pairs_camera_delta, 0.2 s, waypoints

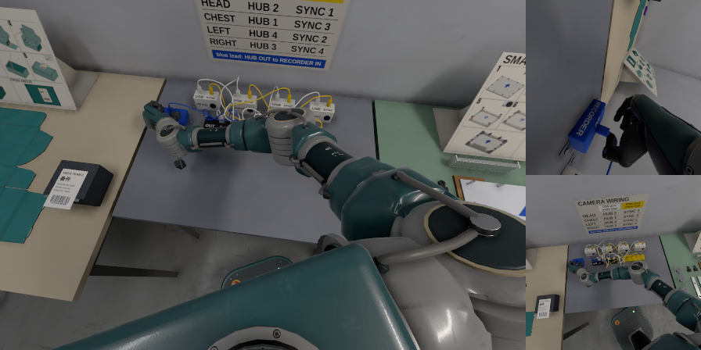R -318 -211 767, 8 -64 76, -100 -7 5, 13, tips 17 27 107, 17 67 108, 6 43 74, -10 41 66, -22 39 60. Base. Head -18 65. Camera 676, 0 -41 -91

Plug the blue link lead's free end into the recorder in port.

position x=+1 y=+25 z=-16 rotation rx=+0.1 ry=+0.0 rz=+0.1 grip=-1 thumb thumb_x=+0 thumb_y=+1 thumb_z=+0 index index_x=+0 index_y=-1 index_z=+0 middle middle_x=+0 middle_y=+0 middle_z=+0 ring ring_x=+0 ring_y=+0 ring_z=+0 little little_x=+0 little_y=+0 little_z=+0 | base forward=+0 left=+0 turn_left=+0.0
